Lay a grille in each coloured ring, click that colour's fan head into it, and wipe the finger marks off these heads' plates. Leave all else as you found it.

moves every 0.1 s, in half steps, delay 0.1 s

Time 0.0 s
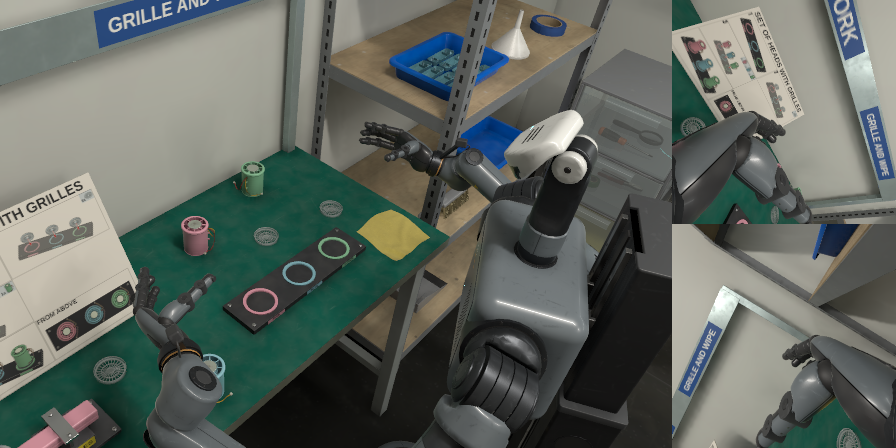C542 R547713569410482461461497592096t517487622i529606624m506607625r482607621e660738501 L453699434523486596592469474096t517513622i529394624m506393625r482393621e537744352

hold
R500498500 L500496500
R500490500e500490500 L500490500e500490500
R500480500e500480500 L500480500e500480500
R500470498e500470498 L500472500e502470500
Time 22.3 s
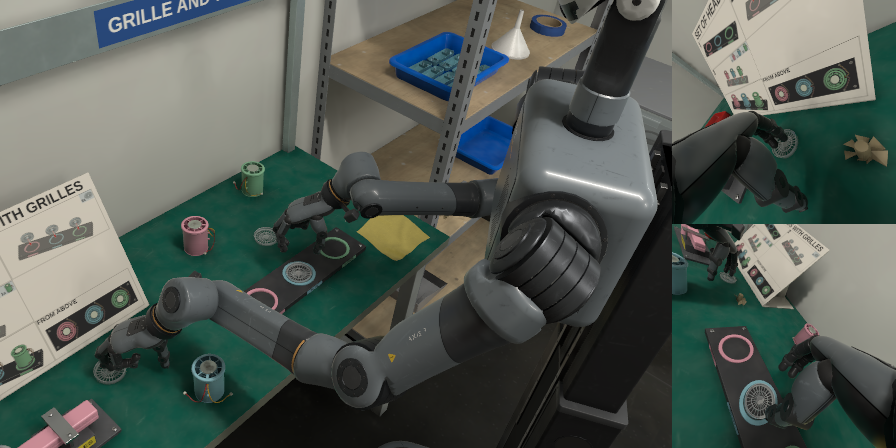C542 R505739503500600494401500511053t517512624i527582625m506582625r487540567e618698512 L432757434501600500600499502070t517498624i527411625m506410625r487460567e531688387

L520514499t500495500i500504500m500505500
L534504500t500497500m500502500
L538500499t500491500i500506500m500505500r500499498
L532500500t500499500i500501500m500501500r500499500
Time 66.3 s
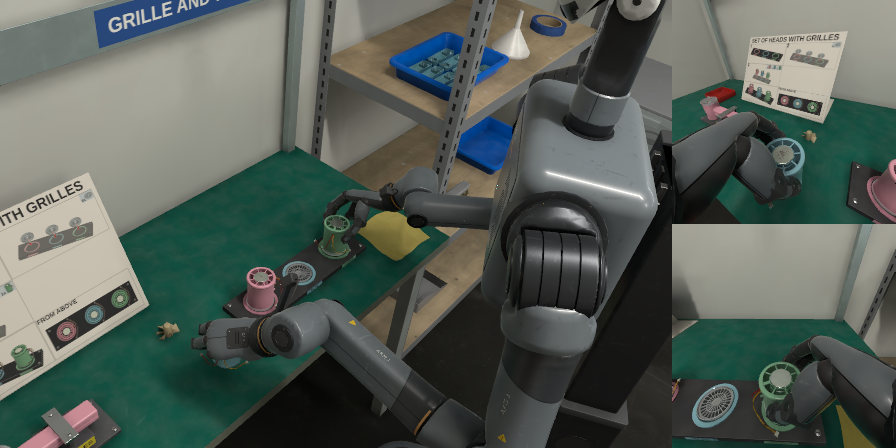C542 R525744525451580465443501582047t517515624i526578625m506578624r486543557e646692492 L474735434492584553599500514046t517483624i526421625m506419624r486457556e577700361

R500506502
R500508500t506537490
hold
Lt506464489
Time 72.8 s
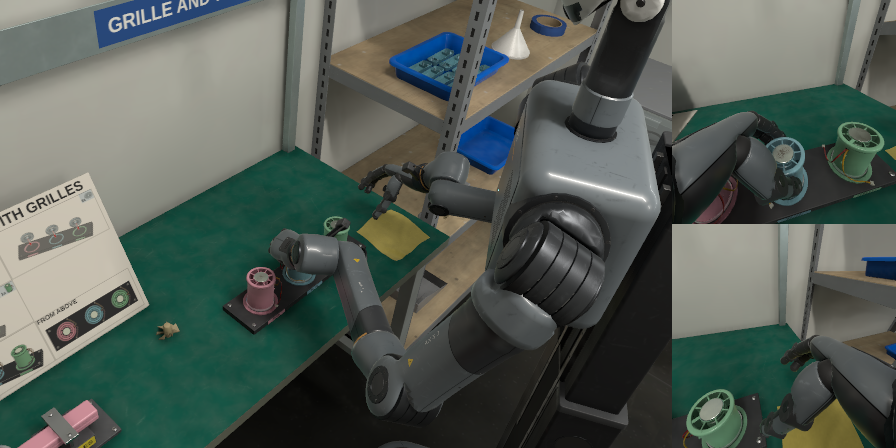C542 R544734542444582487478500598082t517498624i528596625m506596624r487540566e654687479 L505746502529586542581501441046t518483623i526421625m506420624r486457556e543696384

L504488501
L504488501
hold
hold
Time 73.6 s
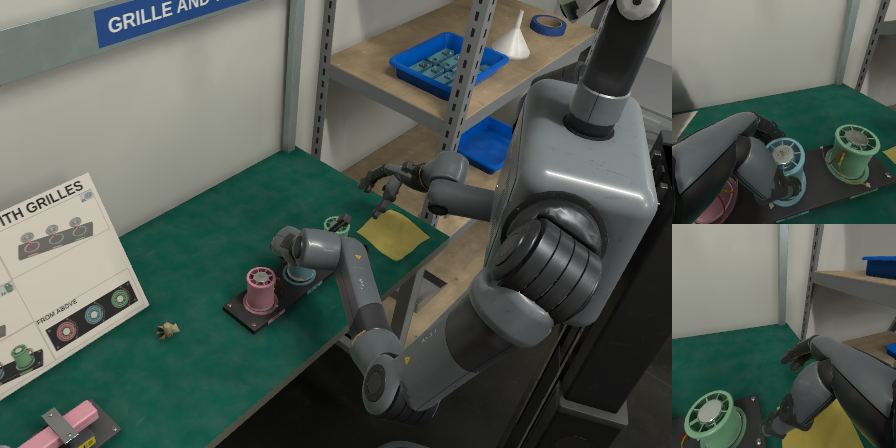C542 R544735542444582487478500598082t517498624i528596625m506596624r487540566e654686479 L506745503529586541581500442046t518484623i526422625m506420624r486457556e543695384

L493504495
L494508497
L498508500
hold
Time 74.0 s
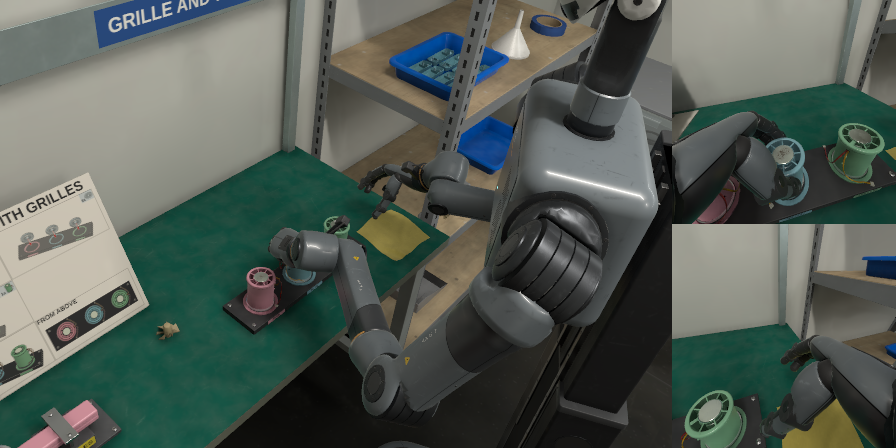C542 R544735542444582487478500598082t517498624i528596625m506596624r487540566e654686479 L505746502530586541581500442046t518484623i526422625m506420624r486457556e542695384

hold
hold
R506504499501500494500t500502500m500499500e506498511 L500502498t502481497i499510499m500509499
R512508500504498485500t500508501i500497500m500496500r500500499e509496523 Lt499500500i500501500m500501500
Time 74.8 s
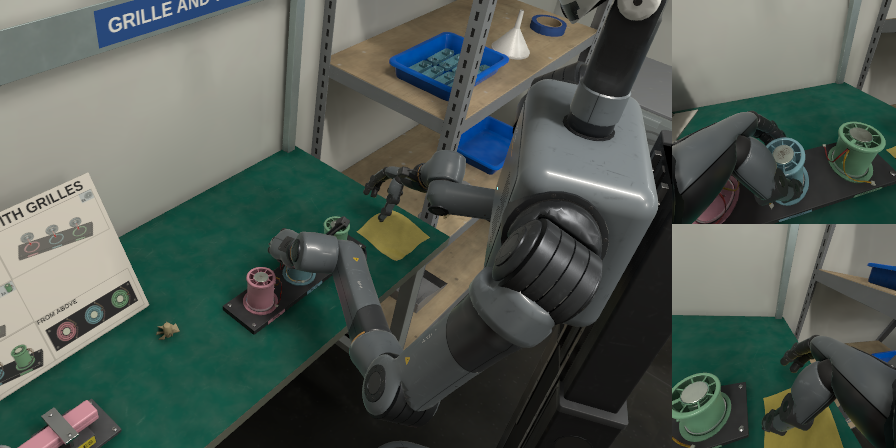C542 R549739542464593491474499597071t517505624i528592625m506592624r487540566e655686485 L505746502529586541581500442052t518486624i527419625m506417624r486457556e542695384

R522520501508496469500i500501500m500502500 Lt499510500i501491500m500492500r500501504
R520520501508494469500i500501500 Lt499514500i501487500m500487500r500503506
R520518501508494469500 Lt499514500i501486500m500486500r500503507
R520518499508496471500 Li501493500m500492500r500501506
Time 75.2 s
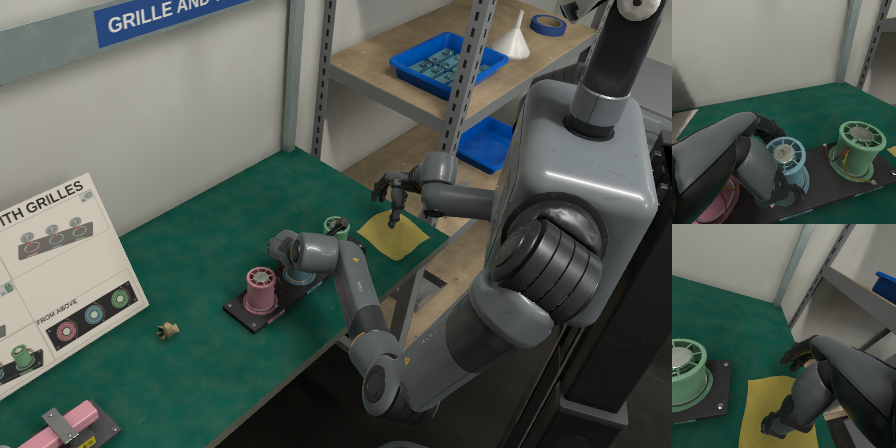C542 R555743543487599496470500595077t517500623i528594625m506594624r487540567e653687490 L505746502529586541581500442077t517499624i528406625m506405625r487460562e542696384

R516514500507496477500 Lm500498500r500500505
R510510501504496483500 Lm500502500
R506506499
R502502500500500498500 Lm500501500
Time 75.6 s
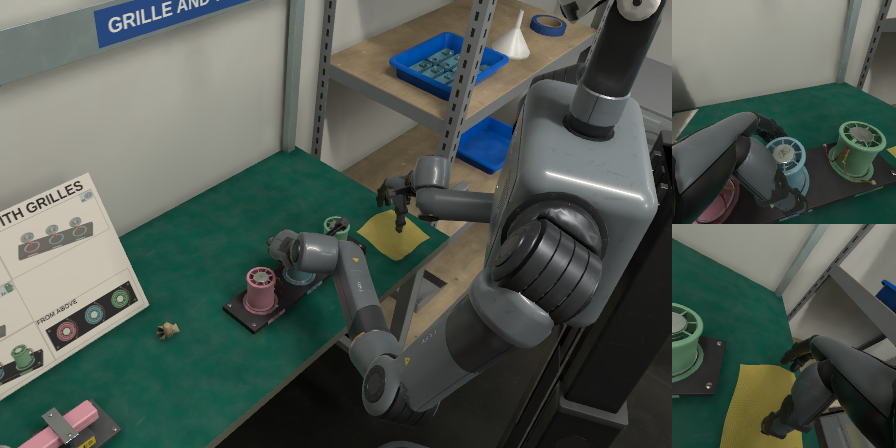C542 R558746543500600500468500595078t517500623i528594625m506594624r487540567e652688492 L505746502529586541581500442083t517503624i528404625m506404625r487460566e542696384

hold
L498496498
L493476491
L486454482
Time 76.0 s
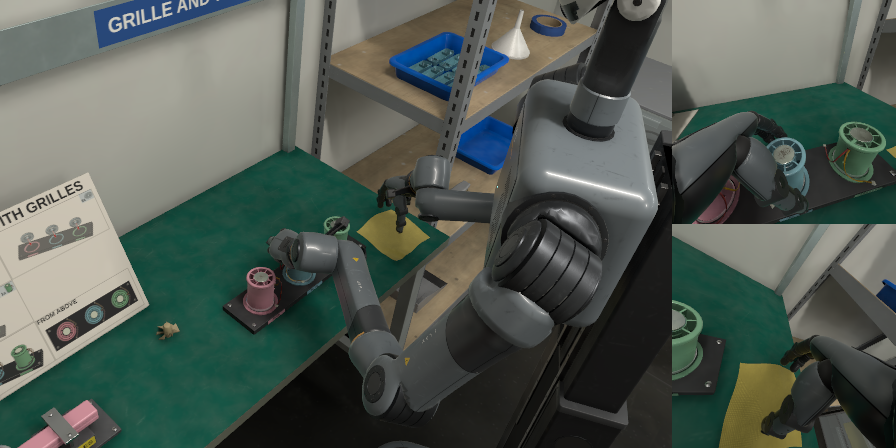C542 R558746543500600500468500595078t517500623i528594625m506594624r487540567e652688492 L504744501529586541581500442082t517503624i528404625m506404625r487460566e542695383

L485428480
L488410481
L493418489
L500442498e479486493
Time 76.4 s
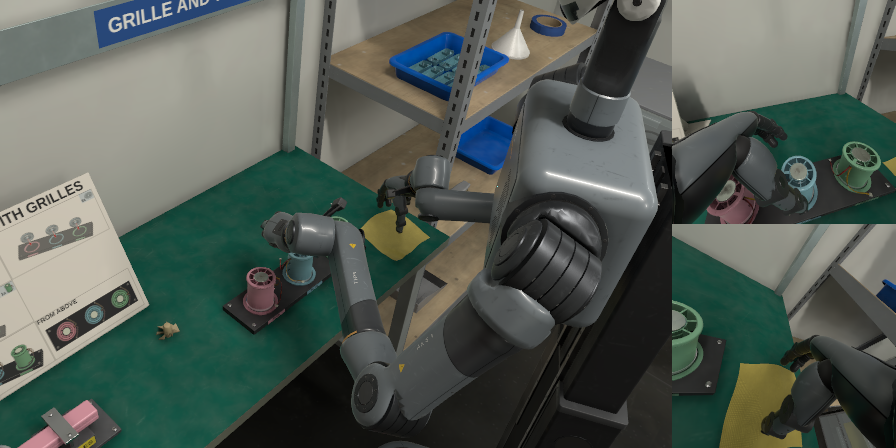C542 R558746543500600500468500595078t517500623i528594625m506594624r487540567e652688492 L501727497529586542581501442082t517503624i528404625m506404625r487460566e537693378

L500468502
hold
hold
hold
R509518493
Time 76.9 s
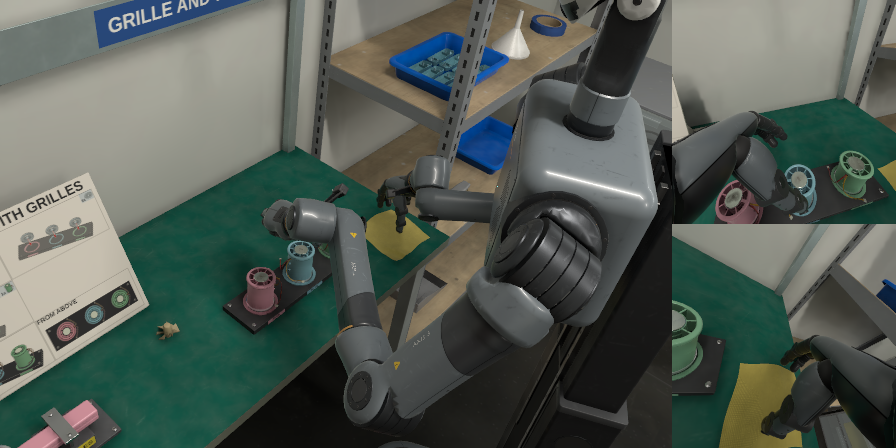C542 R558746543500600500468500595078t517500623i528594625m506594624r487540567e652688492 L501723498529586541581500442082t517503624i528404625m506404625r487460566e535691377

R516538486
R518550484
R516552486e505498493
R509544491
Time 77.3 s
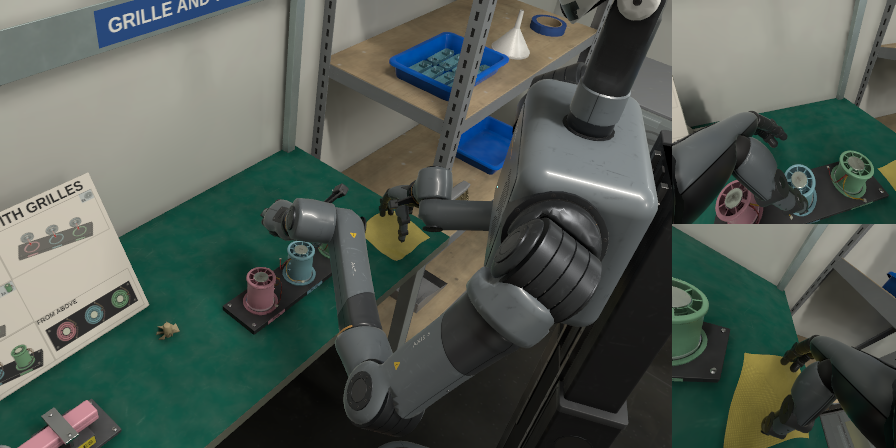C542 R561754540500600499468500595078t517500623i528594625m506594624r487540567e653687489 L501723498529586541581500441082t517503624i528404625m506404625r487460566e535692377

R504530498
R500514500500500500500
R500504500
hold
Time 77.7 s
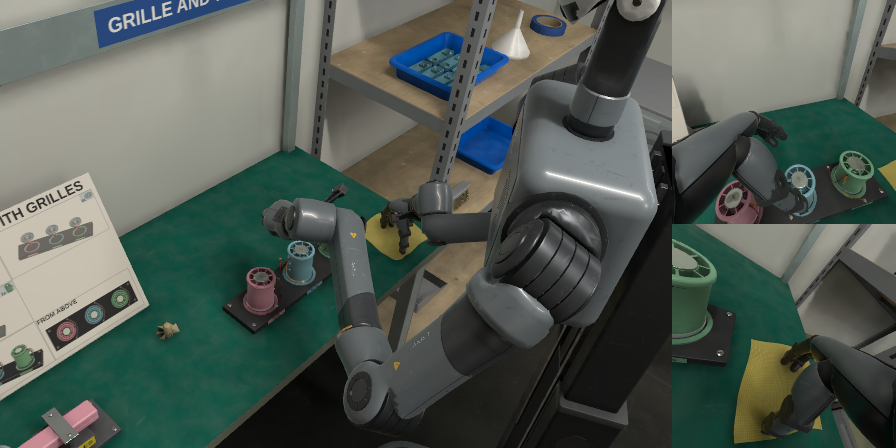C542 R562760540500600500468500595077t517500623i528594625m506594624r487540567e653688489 L501723498529586541581500441082t517503624i528404625m506404625r487460566e535692377

hold
Rm500500501 L500500500
R500504500
hold
Rm500501501
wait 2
Rt500507500i500495500m500495500
hold
Rt500507500i500495500
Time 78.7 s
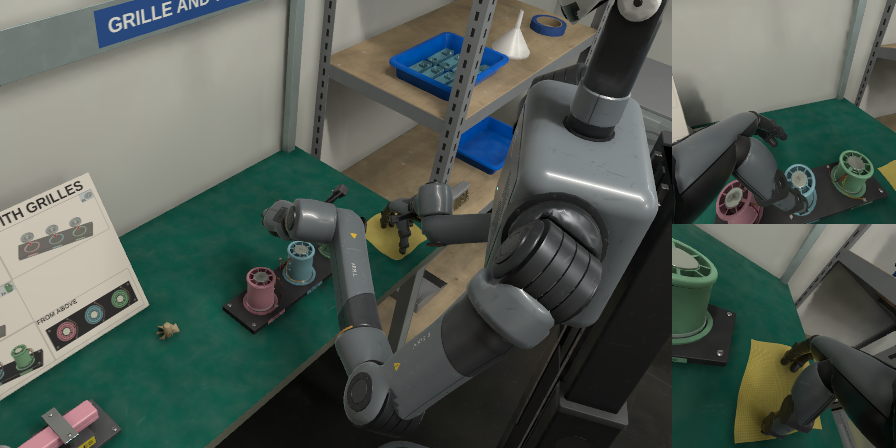C542 R562760540500600501468499595073t517502623i528591625m506593625r487540567e653688489 L502723497529586541581500441082t517503624i528404625m506404625r487460566e535692377

Rt500507500i500495500m500495500
Ri500495500
Rt500506500i500495500m500495500
Rt500506500i500495500m500495500
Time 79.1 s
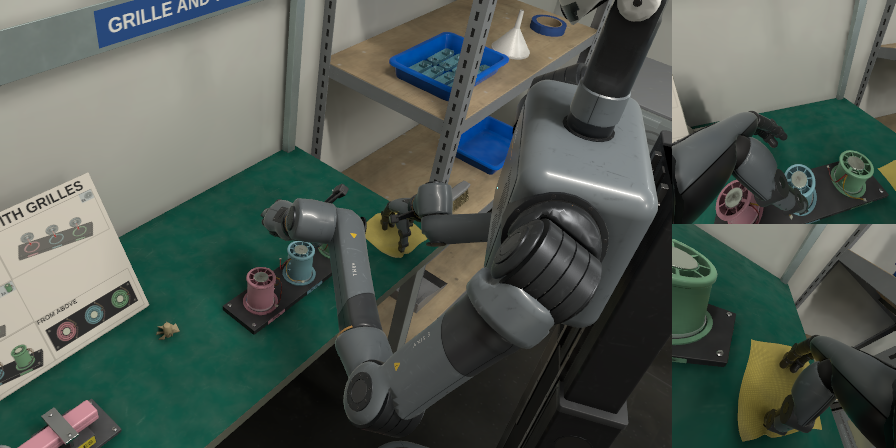C542 R562760540500600500468500595066t516507623i527586625m506592624r487540567e653688489 L502723497529586541581500441082t517503624i528404625m506404625r487460566e535692377

Rt500506500i500495500m500495500
Ri500495500m500495500
Rt501505500i500495500m500495500
Rt501505500i500495500m500495500
Rt501505500m500495500
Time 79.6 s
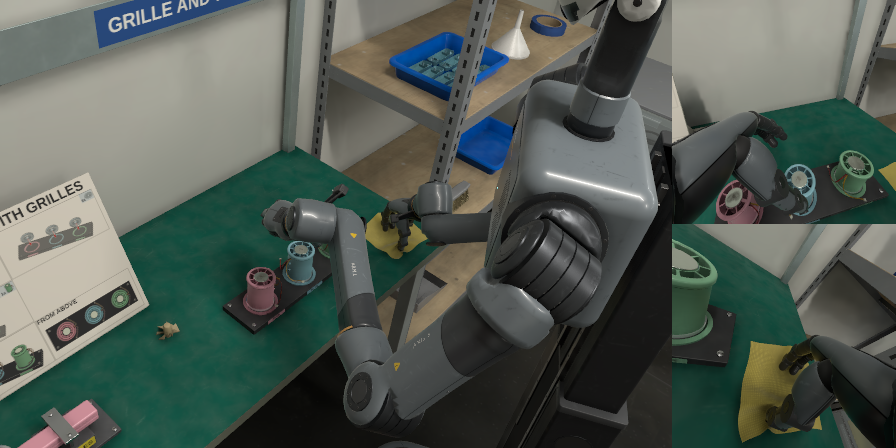C542 R562760540499600500468500595056t516511623i527582625m506586624r487540567e653688489 L501723497529586541581500442082t517503624i528404625m506404625r487460566e535692377

Ri500495500m500495500
Rt500505500m500495500
R502506500i500495500m500495500
Rt500505500m500495500
Ri500495500m500495500
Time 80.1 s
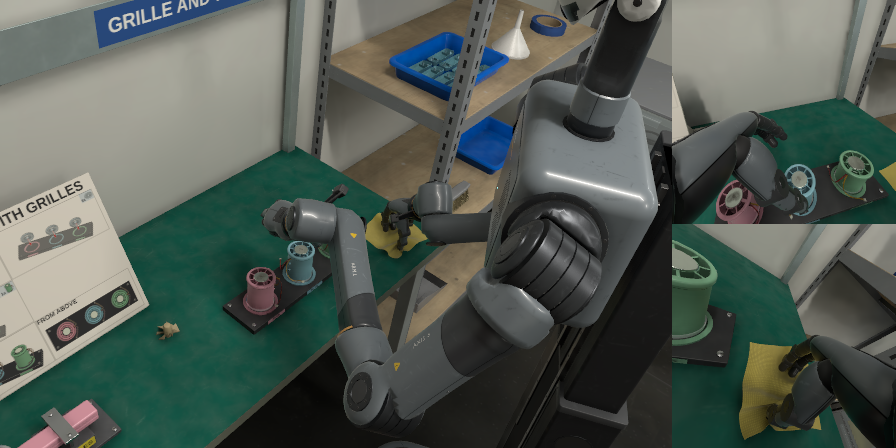C542 R562760540499600500468500595051t516513623i527580625m506582624r487540567e653688489 L501723497529586541581500441082t517503624i528404625m506404625r487460566e535692377

Rm500495500
Rm500495500
Rt500505500i500499500m500495500
Rm500495500
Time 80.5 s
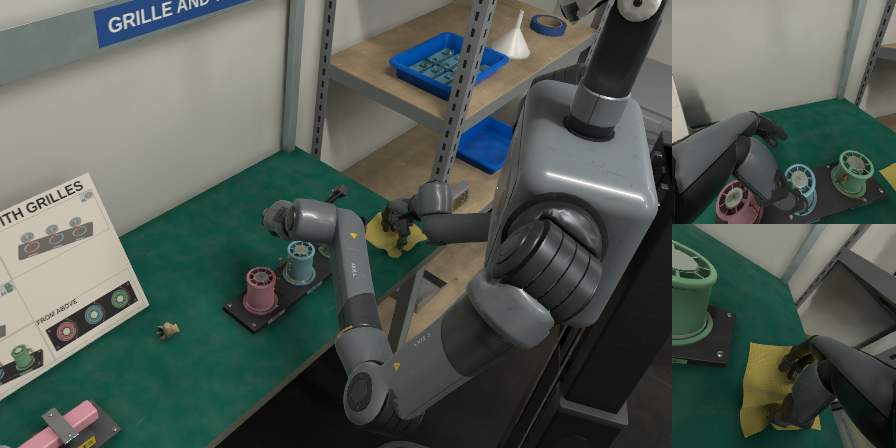C542 R562760540499600500468500595047t516514623i527580625m506576624r487540567e653688489 L502723497529586541581500441082t517503624i528404625m506404625r487460566e535692377

Rm500495500
Rt500505500i500499500m500495500
Rm500495500
Rt500505500i500500499m500495500
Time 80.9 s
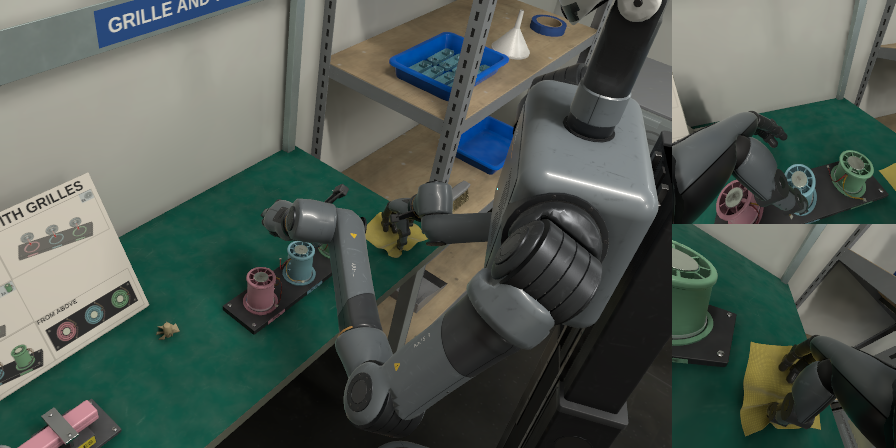C542 R562759540499600500468500595044t516515624i527581625m506570625r487540567e653688489 L502723497529586541581500441082t517503624i528404625m506404625r487460566e535692377

Rm500495500
Rt500506500m500497500
Ri500500501m500499500
Rt501506500
hold
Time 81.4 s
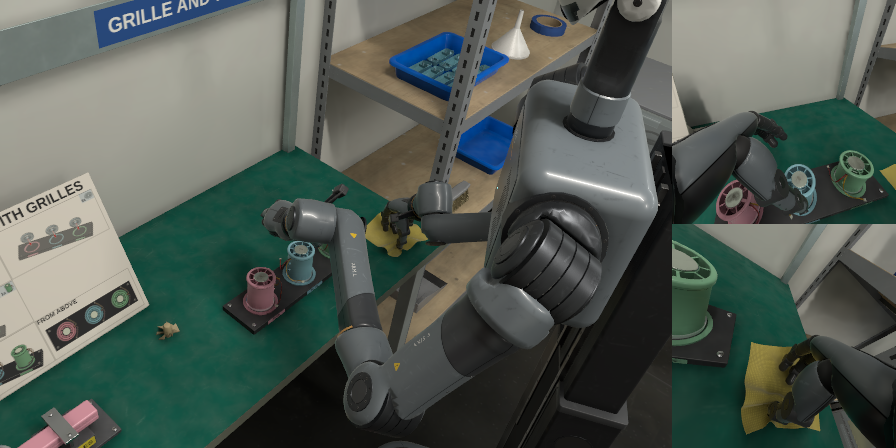C542 R562759540500600500468500595041t516517624i527581625m506569625r487540567e653688489 L502723497529586541581500441082t517503624i528404625m506404625r487460566e535692377

Rt501506500m500499500
Rt500507500
hold
Rt501508499i500497500m500496499
Rt502522494i499490498m500489496r500500497
Rt504535488i499483497m500483493
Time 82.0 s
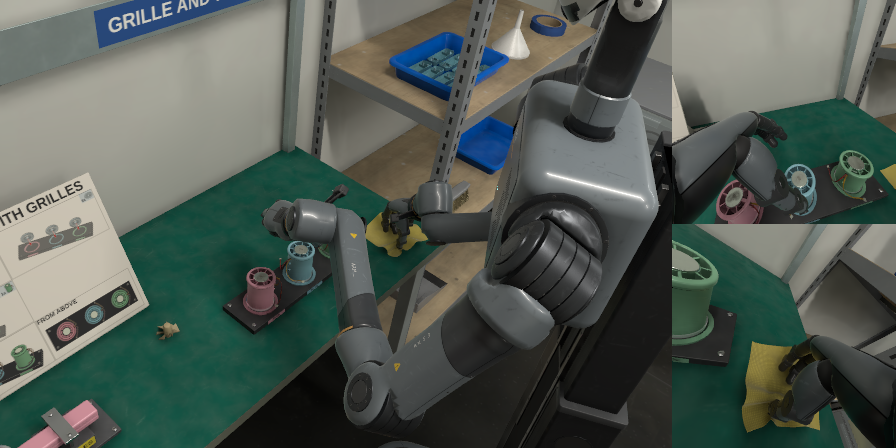C542 R562759539500600499468501595038t516519624i527580625m506567625r487540567e653688489 L502723497529586541581500441082t517503624i528404625m506404625r487460566e535692377

Rt504535486i498481496m500484493r500500497
Rt503521491i499483497m500489496r500500497
Rt501511496i499488497m500491497r500500497
Ri499491498m500491498r500500497
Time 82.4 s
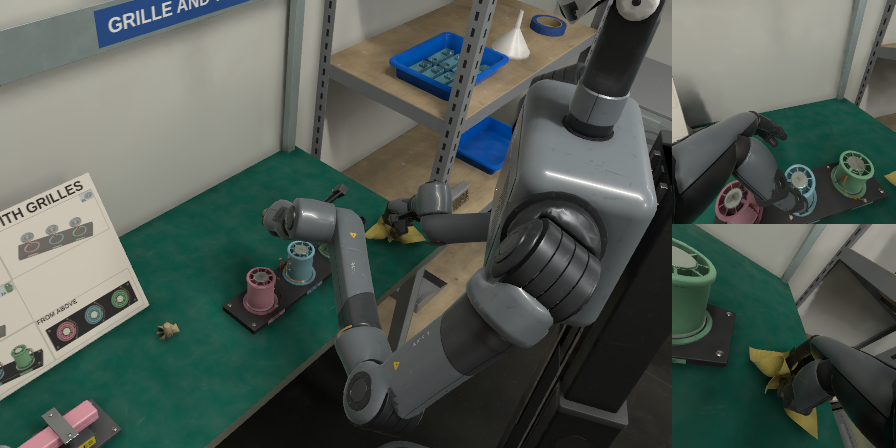C542 R562760540499600500468500595000t521552614i525565622m506553619r487540563e653688489 L501723498529586541581500441082t517503624i528404625m506404625r487460566e535692377

Rt500509497i499489497m500491497r500500497
Rt500509497i499488497m500491497
Rt500510496i499487497m500490496r500501497
Rt500511495i499486496
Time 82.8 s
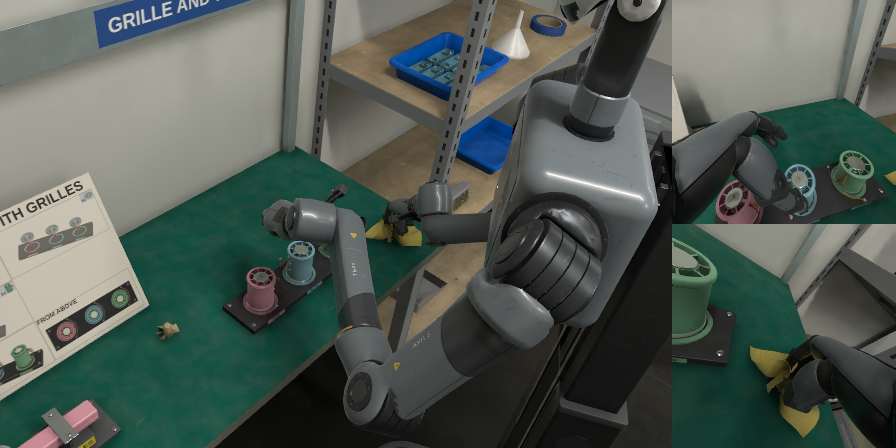C542 R562760540499600500468500595000t521553615i525565623m506550621r487540559e653688489 L501723498529586541581500441082t517503624i528404625m506404625r487460566e535692377

Rt500512495i499485496m500489495
Rt500512494i499485495r500501499
Rt500513494i499484495m500489494
Rt500513493m500488494r500501499
Rr500501499
Ri499483494
R500504502t500514493
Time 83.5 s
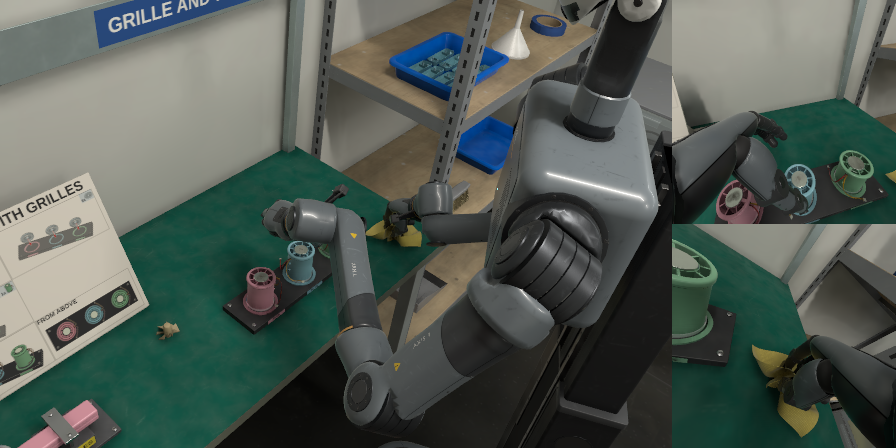C542 R562760540499600500468500595000t521554616i525565624m506548622r486543556e653688489 L502723497529586541581500441082t517503624i528404625m506404625r487460566e535692377

Rm500489493
hold
Rm500488493
R500502502
hold
Ri499482494
hold
Rt500514492
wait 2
R500498502 L498504502502506498500i500499500
R500490502 L496510502503514496500t500495501i500502500m500503500
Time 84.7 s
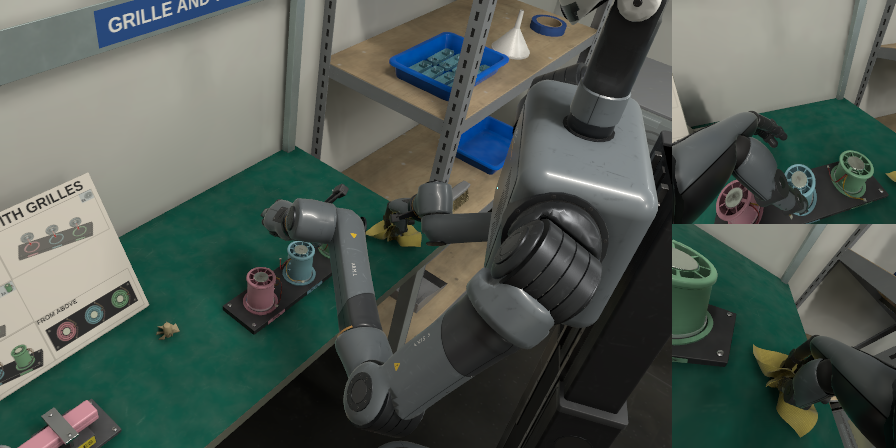C542 R562759540500600500468500595000t521554617i525565625m506548622r486543556e653688489 L502723498531586541580500440083t517503624i528404625m506404625r487460566e535691377

R500474500 L492514503505522491500t500498500i500501500m500501500
R500458500t500515492 L493516505505528489500t500496500m500502500
R498438500 L490516503507530491500t500491501i500504501m500505500r500500497
R494422501e509490509 L490516503507532491500t500502500i500501500m500499500r500500501
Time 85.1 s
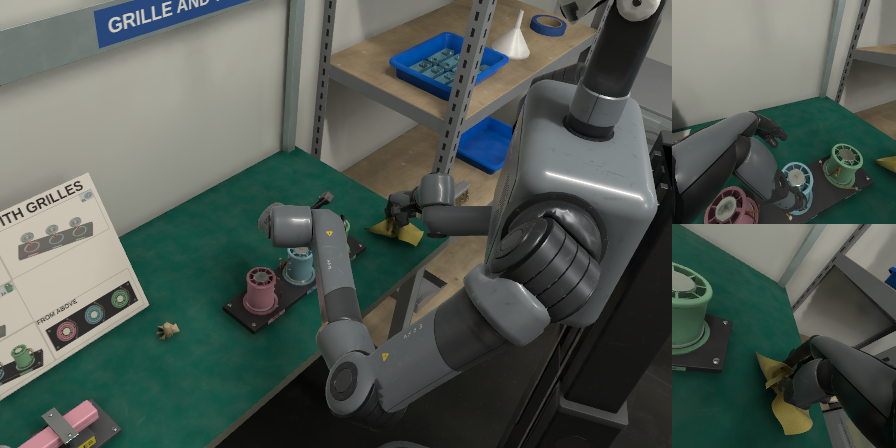C542 R562750540500600500468500595000t521554617i525566625m506548622r486543556e655687489 L500727499544582537567498426075t517498624i528405625m506407625r487460566e527685377

R480414505498500500500e496500519 L493516505507532489500r500500501
R467416510496502501500e477516523 L491516505507530489500i500498499
R447420515492502501500e452532532 L491518505505530489500t500502499
R434424517490502503500e431542541 L489516506505532489500
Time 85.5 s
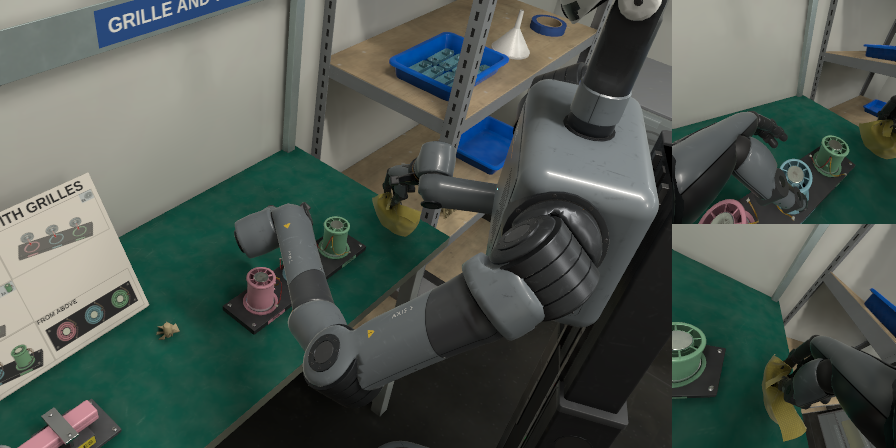C542 R555732542499600497469503595000t521554617i525566625m506548622r486543556e650689494 L499730499558576529547498412079t517501624i528406625m506405625r487460567e519678383

R425430514488504504500e415544541 L491516507507530489500
R420436504485504506500e400540537 L493514507507528491500
R414444491479504507500e393536530 L497510504505524493500
R412456477475506509500e391530518 L498508502503516496500
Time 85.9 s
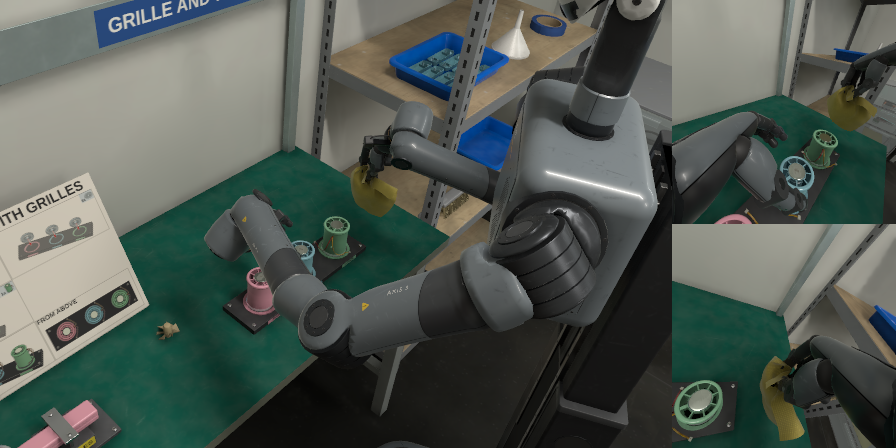C542 R537718542494599485471513595000t521554617i525566625m506548622r486543556e629698502 L498733500568570520528500404080t517501623i528405625m506405625r487460567e518675397

R414470461473508510500i498481493e399522501 L500504500502508498500
R419482448471508510500e420512504 L500500500
R423494437469506512500e443504509
R433506436471506512500e463500513
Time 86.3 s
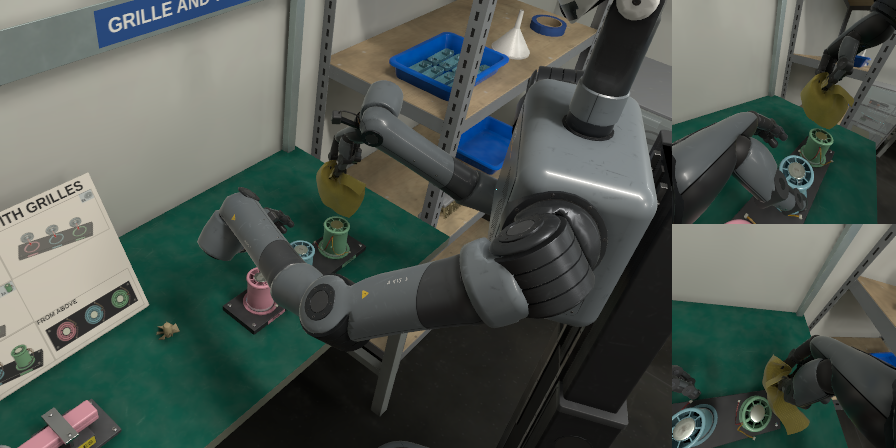C542 R519713530486592464474532591000t521554617i525566625m506548622r486543556e611701503 L498733501570570518524500403080t517501623i528405625m506405625r487460567e518674400

R449508448477506509500e474500503
R465508462483506508500e481502490
R483506480
R495500493496500502500
